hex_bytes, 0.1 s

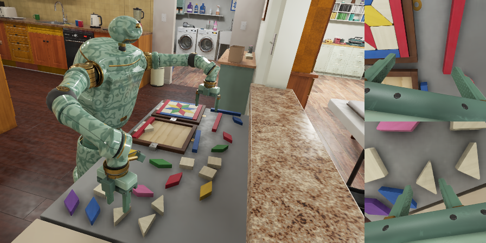R -150 542 528, 0 100 0, 88 0 -48, 51. L 179 482 1236, -1 100 -1, 88 0 -48, 110. Base. Camera 592, 4 43 90, 100 -8 0

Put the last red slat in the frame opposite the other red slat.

80080080080080080088D80381F80B8018007E4000800800800
